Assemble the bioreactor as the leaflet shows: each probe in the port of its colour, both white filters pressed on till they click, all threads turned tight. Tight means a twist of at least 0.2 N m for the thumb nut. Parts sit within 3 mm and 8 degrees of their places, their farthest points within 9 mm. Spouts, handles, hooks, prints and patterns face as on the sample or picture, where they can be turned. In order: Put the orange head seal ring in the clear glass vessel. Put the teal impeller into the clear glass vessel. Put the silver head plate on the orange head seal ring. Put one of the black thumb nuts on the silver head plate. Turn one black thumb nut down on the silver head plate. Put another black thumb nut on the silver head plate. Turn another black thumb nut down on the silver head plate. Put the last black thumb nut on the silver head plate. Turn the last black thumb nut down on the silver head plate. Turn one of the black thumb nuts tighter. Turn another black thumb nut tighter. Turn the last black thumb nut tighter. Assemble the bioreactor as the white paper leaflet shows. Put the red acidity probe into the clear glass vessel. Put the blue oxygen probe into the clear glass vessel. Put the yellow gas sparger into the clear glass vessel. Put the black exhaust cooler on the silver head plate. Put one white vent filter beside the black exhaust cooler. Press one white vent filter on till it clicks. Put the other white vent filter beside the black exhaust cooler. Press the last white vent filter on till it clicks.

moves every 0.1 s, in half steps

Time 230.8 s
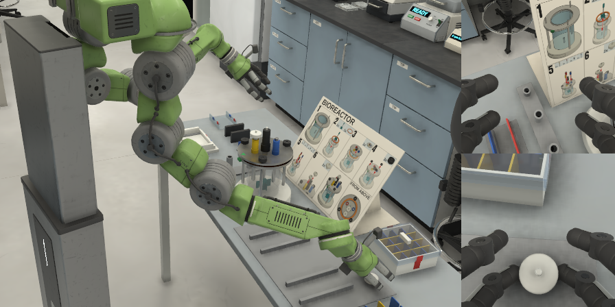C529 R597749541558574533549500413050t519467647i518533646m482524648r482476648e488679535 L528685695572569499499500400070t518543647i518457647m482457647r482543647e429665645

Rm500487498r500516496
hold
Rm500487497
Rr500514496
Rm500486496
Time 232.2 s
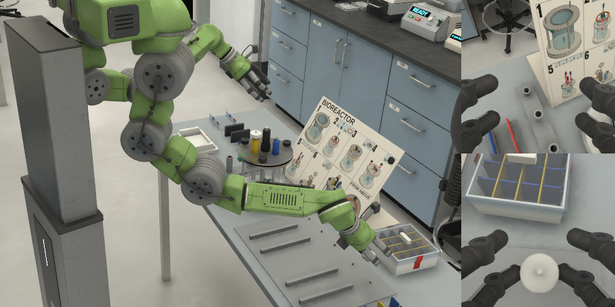C529 R593733548556577532550499414050t519467647i518533646m482524649r482478648e483677538 L528685695572569499499500400070t518543647i518457647m482457647r482543647e429665645

R462446584495494509500
R461446588494494511500
R459448588494494511500
R461446588495494509500
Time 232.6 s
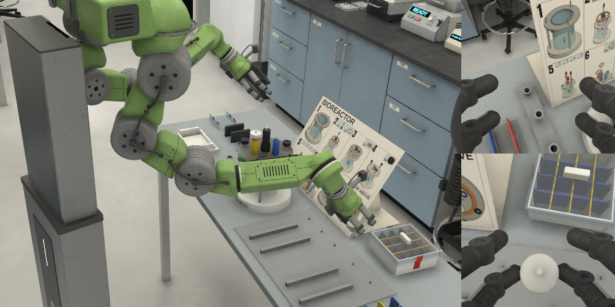C529 R585722567549582530553499415050t519467647i518533646m482524649r482478648e477674542 L528685695572569499499500400070t518543647i518457647m482457647r482543647e429665645

R461446590495492509500
R461446590494492511500
R459446589494494511500
R459446589494494511500
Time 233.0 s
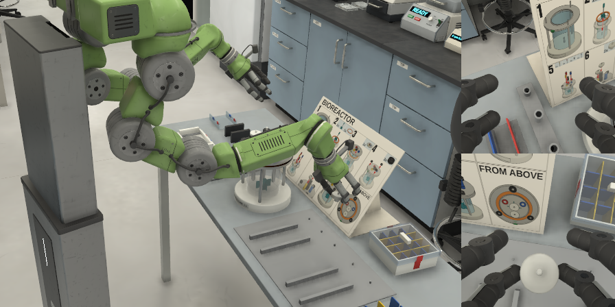C529 R577711586543586528557499418050t519467647i518533646m482524649r482478648e477669546 L528685695572569499499500400070t518543647i518457647m482457647r482543647e429665645

R459448588495492509500
R455446586497492508500
R450448582500492506500
R442450577501492503500
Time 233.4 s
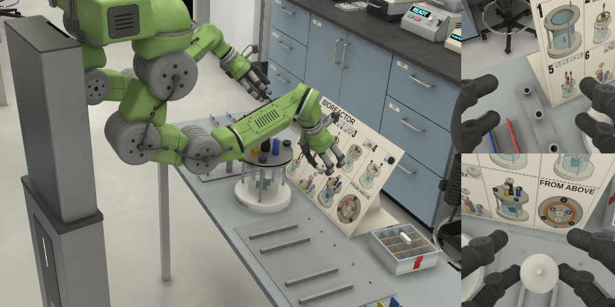C529 R567700604537588528561500421050t519467647i518533646m482524649r482478648e478664550 L528686695572569499499500400070t518543647i518457647m482457647r482543647e429665645

R434450575504492499500
R428450568508492496500
R423454562509490492500
R418458559510490491500
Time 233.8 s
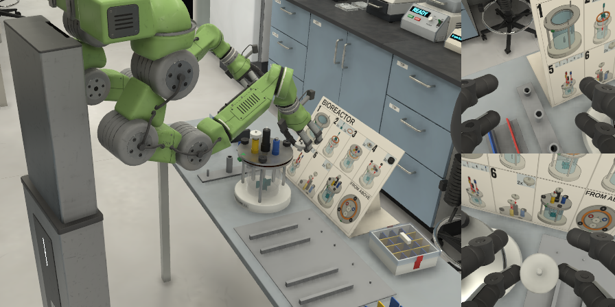C529 R552690619539585535566500425050t519467647i518533646m482524649r482478648e472662550 L528685695572569499499500400070t518543647i518457647m482457647r482543647e429665645

R417460558512492489500
R415466557513492487500
R417472556513492487500
R425484550510492491500
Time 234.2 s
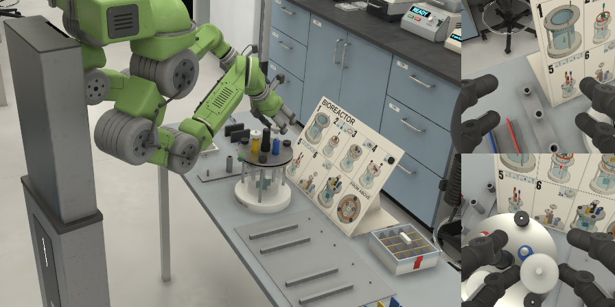C529 R534683631545578544570500428050t519467647i518533646m482524649r482478648e465663546 L528685695572569499499500400070t518543647i518457647m482457647r482543647e429665645

R436492544509494492500
R451498532506496494500
R465500522506496496500
R482500511
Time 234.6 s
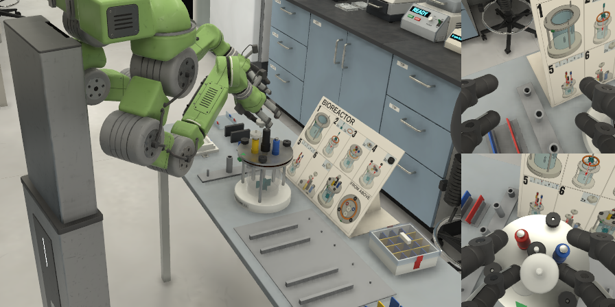C529 R525683638546574548572500431050t519467647i518533646m482524649r482478648e462664544 L528685695572569499499500400070t518543647i518457647m482457647r482543647e429665645

hold
hold
hold
R509498510e507506517
R520500522
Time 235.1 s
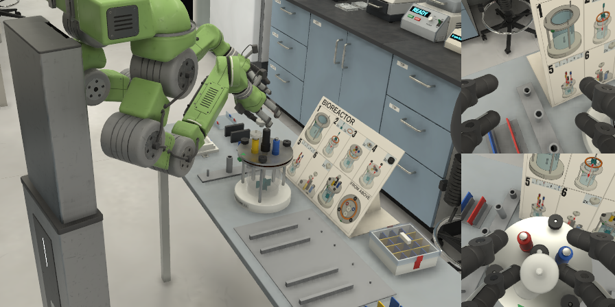C529 R526683640546574549572501431050t519467647i518533646m482524649r482478648e463664545 L528686695572569499499500400070t518543647i518457647m482457647r482543647e429665645

R525502526
R522504522
R511512512
R501516503
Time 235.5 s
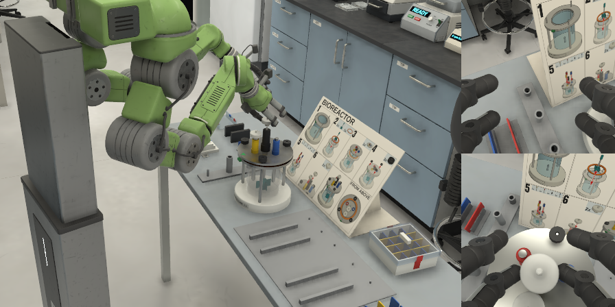C529 R530685644546574548572500431050t519467647i518533646m482524649r482478648e466665550 L528686695572569499499500400070t518543647i518457647m482457647r482543647e429665645

R497516497
R498512495
R499508497
hold
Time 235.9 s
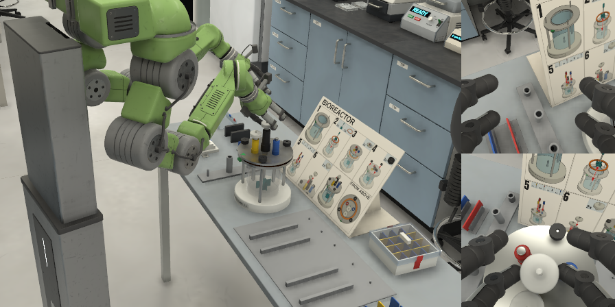C529 R530688644546574549572500431050t519467647i518533646m482524649r482478648e465666549 L528685695572569499499500400070t518543647i518457647m482457647r482543647e429665645

hold
hold
Rm500490497r500511497
Rm500496499r500504499
